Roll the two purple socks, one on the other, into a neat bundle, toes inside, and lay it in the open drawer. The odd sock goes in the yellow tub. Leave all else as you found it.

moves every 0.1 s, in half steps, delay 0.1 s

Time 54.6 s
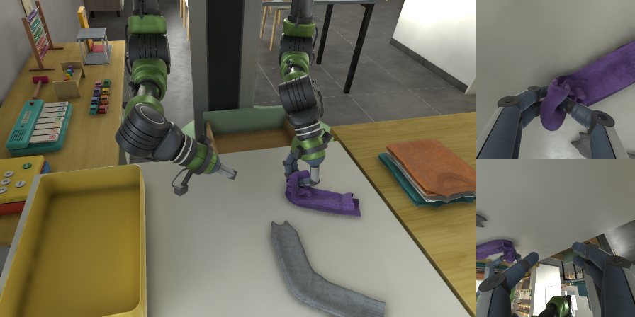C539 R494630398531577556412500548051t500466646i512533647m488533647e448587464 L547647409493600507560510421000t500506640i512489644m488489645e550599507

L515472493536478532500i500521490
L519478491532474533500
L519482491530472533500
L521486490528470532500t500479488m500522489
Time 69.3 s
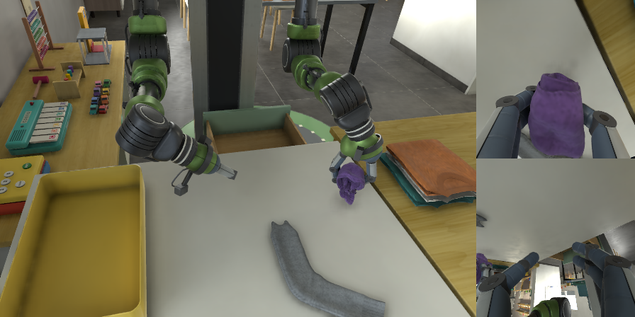C539 R494630398531577556412500548051t500466646i512533647m488533647e448587464 L576640401500600500590500456012t500514645i512485646m488486646e552598497

hold
Li500501499
hold
L499500506
L493498515500500502500
L485494531
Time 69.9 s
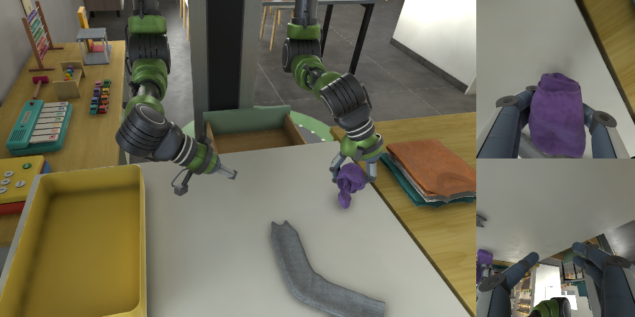C539 R494630398531577556412500548051t500466646i512533647m488533647e448587464 L576640401500600500590500456013t500515645i512485646m488486646e552598497

L471490554501498504500
L459486578503498506500
L446484601503498508500
L437486616503498508500
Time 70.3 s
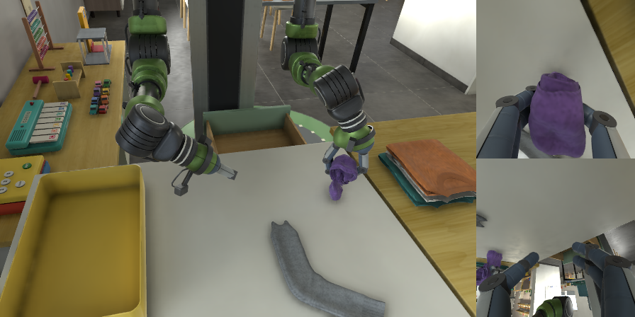C539 R494630398531577556412500548051t500466646i512533647m488533647e448587464 L571638409498600501590502456013t500515645i512485646m488486646e551598503

L430492624503498508500
L429498628
L429502630503500506500
L429504632503500506500
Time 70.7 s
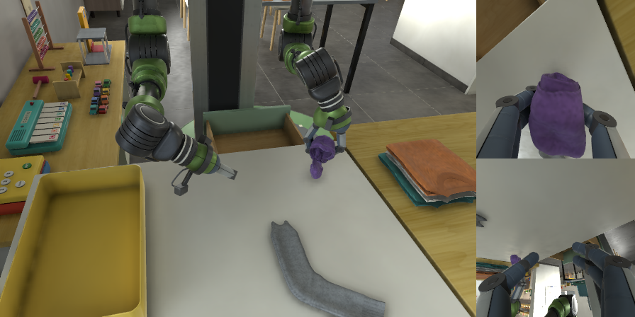C539 R494630398531577556412500548051t500466646i512533647m488533647e448587464 L561637427495600502590506457013t500515645i512485646m488486646e551599519

L429506630
L429508630503500506500
L429512630
L431518628503500504500
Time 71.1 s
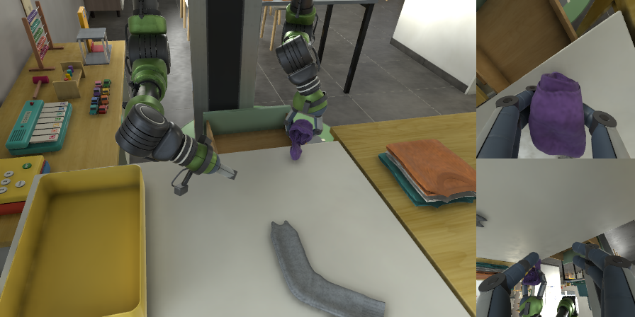C539 R494630398531577556412500548051t500466646i512533647m488533647e448587464 L550637447492600503590508457013t500515645i512485646m488486646e555596538

L436532623503500504500
L440550614503500504500
L447572603
L452590587
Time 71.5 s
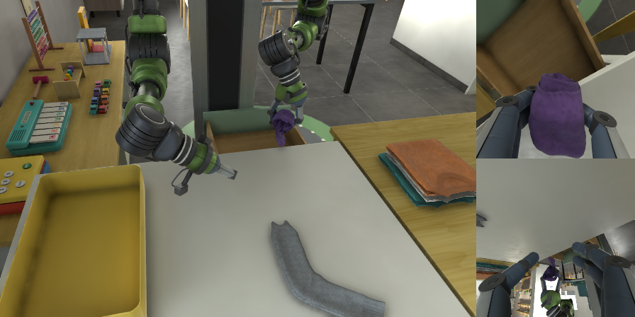C539 R494630398531577556412500548051t500466646i512533647m488533647e448587464 L540642465491600503590509457013t500515645i512485646m488486646e568591550

L459604570503500504500
L464610553
L466610538503500506500
L465604530503500508500
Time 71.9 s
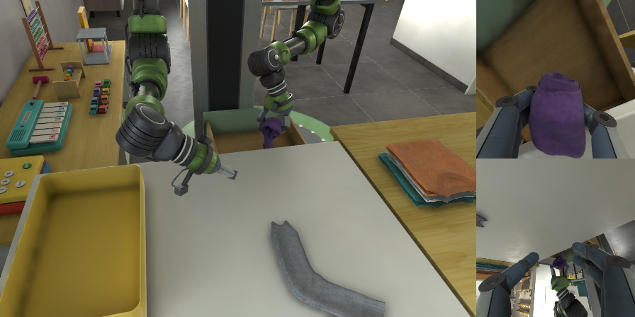C539 R494630398531577556412500548051t500466646i512533647m488533647e448587464 L534658476490599504590511457013t500515645i512485646m488486646e579588549

L462590527506500513500
L458574526509500519500
L453558524512500524500
L451546525513500528500
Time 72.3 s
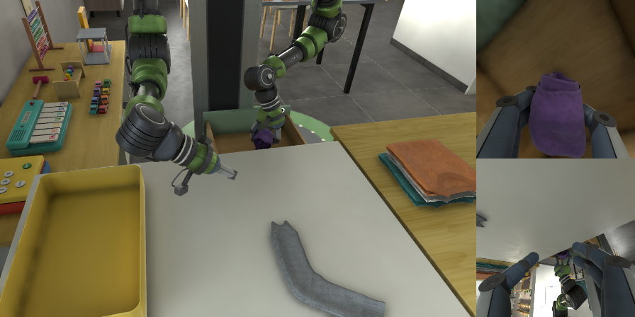C539 R494630398531577556412500548051t500466646i512533647m488533647e448587464 L528671479483598508589518458013t500515645i512485646m488486646e580589545

L453536524514500532500
L459528521513500530500
L467520518511500527500
L476514514509500519500
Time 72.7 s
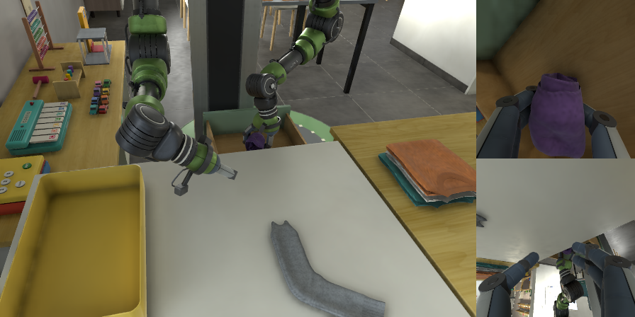C539 R494630398531577556412500548051t500466646i512533647m488533647e448587464 L521677483468594515584535460013t500515645i512485646m488486646e578590546

hold
L491504506503500506500
hold
L496502503500500502500
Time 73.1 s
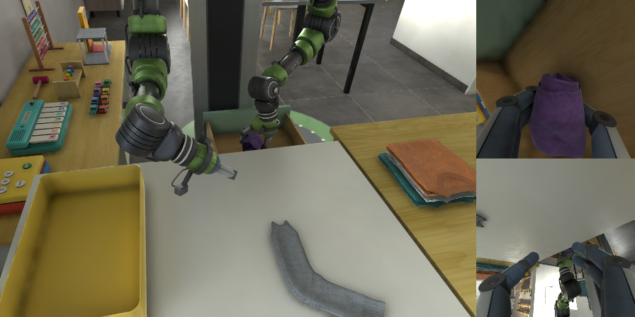C539 R494630398531577556412500548051t500466646i512533647m488533647e448587464 L519678484462591518582542461013t500515645i512485646m488486646e576590547

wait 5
L497502505
hold
L497504505
L497504505
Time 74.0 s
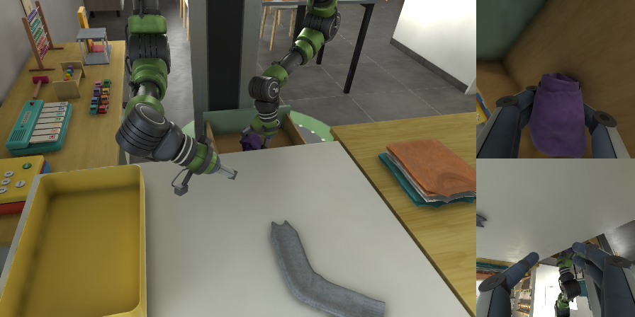C539 R494630398531577556412500548051t500466646i512533647m488533647e448587464 L519678484461591518582543461013t500515645i512485646m488486646e576590547

hold
hold
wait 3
L497504505500500502500
L493506505501500504500
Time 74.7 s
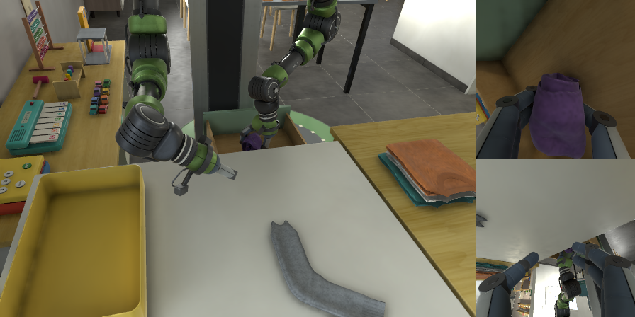C539 R494630398531577556412500548051t500466646i512533647m488533647e448587464 L519678484461591518582543461013t500515645i512485646m488486646e576590547

L491510506503500506500
L491512508503500506500
L489514506503500506500
L489514506503500508500
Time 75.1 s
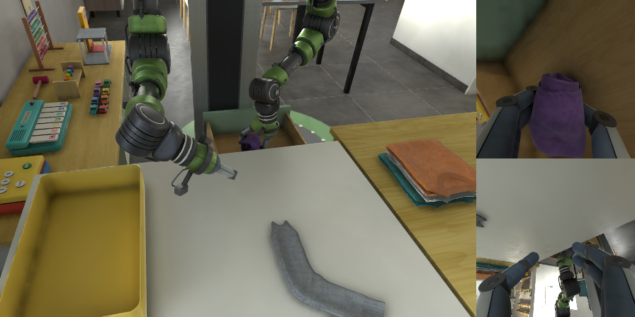C539 R494630398531577556412500548051t500466646i512533647m488533647e448587464 L518679484459589519580545461012t500515645i512485646m488486646e575590547

L489514506503500508500
L491514508503500508500
L491514508503500508500
L489514508503500508500
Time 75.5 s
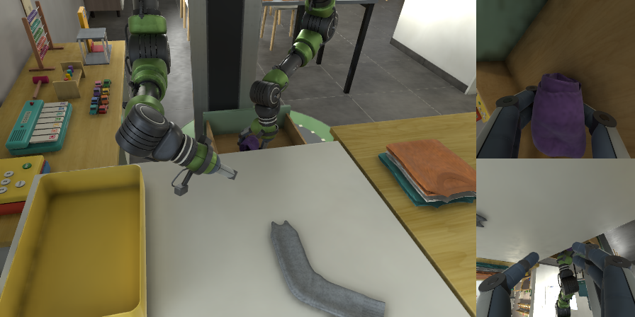C539 R494630398531577556412500548051t500466646i512533647m488533647e448587464 L517681485456587521579549462012t500515645i512485646m488486646e574590547

L489514508503500508500
L489514508503500508500
L491514506503500508500
L491514506
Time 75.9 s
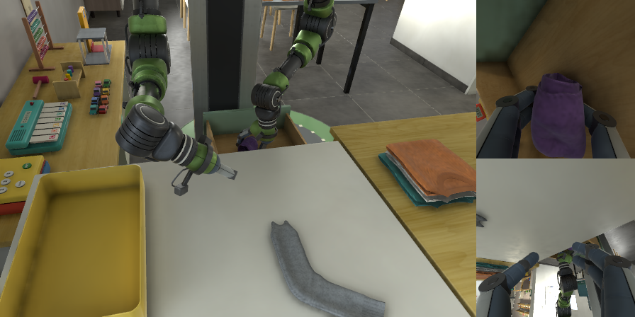C539 R494630398531577556412500548051t500466646i512533647m488533647e448587464 L515683486452585523576553463011t500514645i512485646m488486646e573591548

R499500504 L500500502500500498500
hold
hold
hold
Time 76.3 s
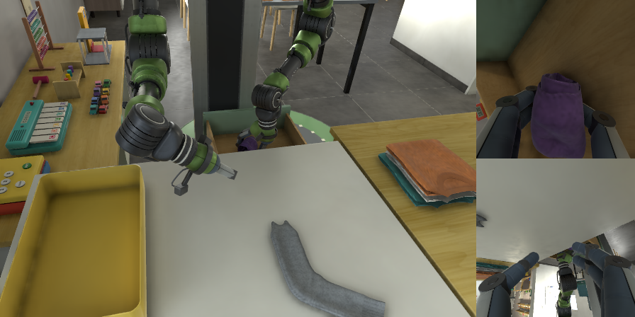C539 R494630398531577556412500548051t500466646i512533647m488533647e448587464 L515683485452585523576553463011t500513645i512485646m488486646e572591548

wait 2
L500500502498500498500t500501500
L502498502497500494500t500503500i500499500m500498500
L508496499494500491500t500509501i500494501m500493501
L513494496494500487500t500506500i500496500m500495500
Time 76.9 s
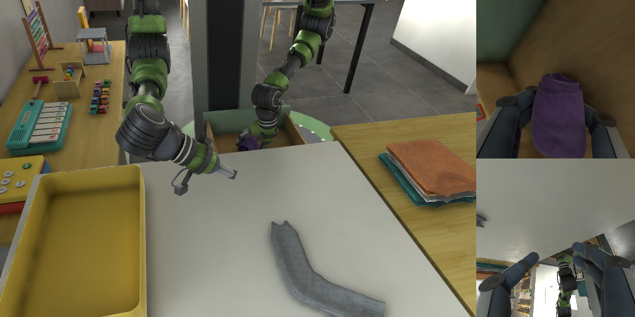C539 R494630398531577556412500548051t500466646i512533647m488533647e447587464 L516682485453585522577552463012t500515645i512485646m488486646e573591548

R500500502 L517494493493500485500t500512500i500490500m500490500
R502500502498500500500 L519494493493500483500t500506500i500497500m500496500
R511502496494502503500 L519492493493500485500t500511500i500490500m500490500
R522502488489502506500 L521492492494500487500t500505500i500496500m500496500
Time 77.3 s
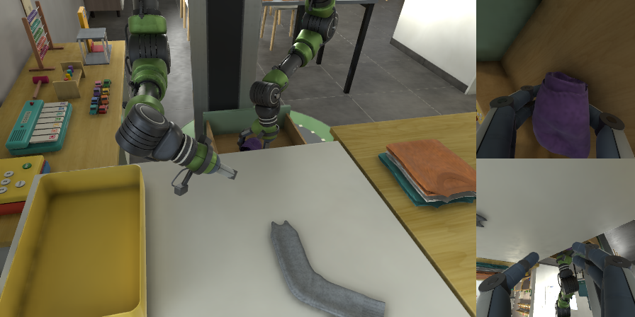C539 R494630398531577556412500548051t500466646i512533647m488533647e448587464 L518681484459589519580545461031t500525645i512477646m488477647e574590547

R539506479480504512500 L521490492t500510500i500489500m500489500
R552506471472504515500 L523492492497500496500t500503500i500496500m500496500
R567510462467506518500 L525490492500500502500t500509500i500489500m500489500
R576510456461508521500 L523488492t500503500i500496500m500496500
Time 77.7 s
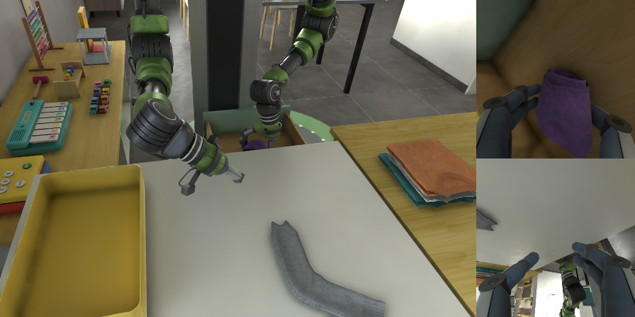C539 R499631395528583549413500549051t500466646i512533647m488533647e450587464 L522680482464592517583540460047t500533645i512469647m488469647e574590548

R581512453459508523500 L519476493503500506500t500508500i500491500m500491500
R585512451457508524500 L513462496503500506500
R585512451455508524500 L506440497503500506500
R585514451455508524500 L500420498503500506500
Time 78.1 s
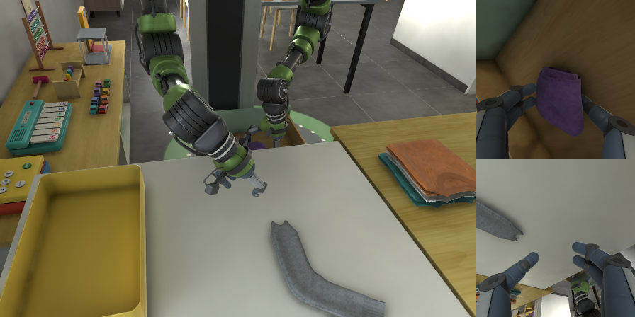C539 R511633387519593530415500553051t500466646i512533647m488534647e456586464 L526676481462591518582542461062t500540645i512461647m488461647e570589553

R579520450459508521500 L497398492
R572528449463506519500 L498384486
R559536453470506515500 L501374480
R545538458478504512500 L502374477
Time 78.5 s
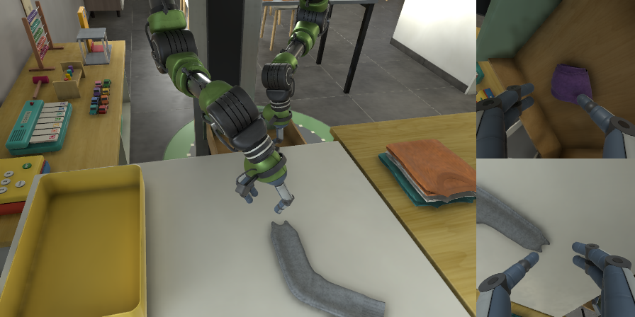C539 R523636378508599509417502556051t500466646i512533647m488534647e464583463 L526662479460589519581545461065t500542645i512459647m488459647e569588556

R531538466485502507500 L503392479
R518532475 L499418484
R508522486 L499450492
hold
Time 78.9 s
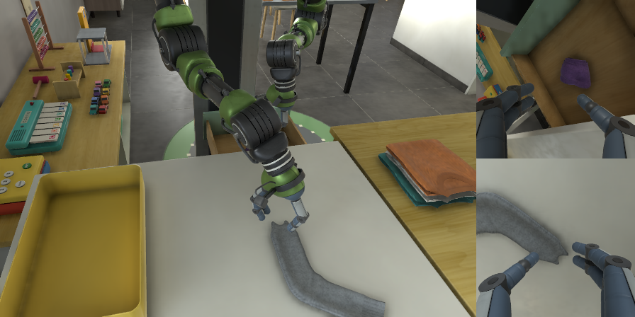C539 R529642371503600499418503557051t500466646i512533647m488534647e470579459 L527644476459589519581545461066t500542645i512459647m488459647e567589556

R498504502
hold
hold
hold
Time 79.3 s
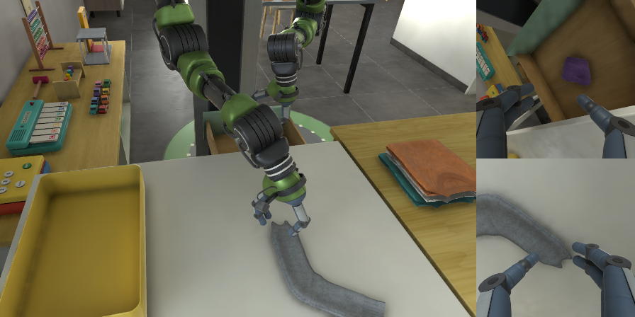C539 R530643370503600498418503557051t500466646i512533647m488534647e470579459 L527641475459589519581545461066t500542645i512459647m488459647e566589555

hold
R499508504e510486474 L496512503e480522479
R499522504e510500474 L496526503e480536479
R499536504e510512474 L496538503e480550479
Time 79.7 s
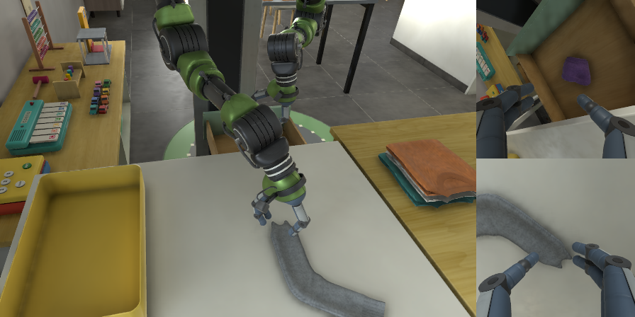C539 R530644370503600498418503557051t500466646i512533647m488534647e470579459 L527641475459589520581545461066t500542645i512459647m488459647e566589555

R499536504e510514474 L498538502e480552479
Re510504474 L498528502e480540479
hold
R497504505
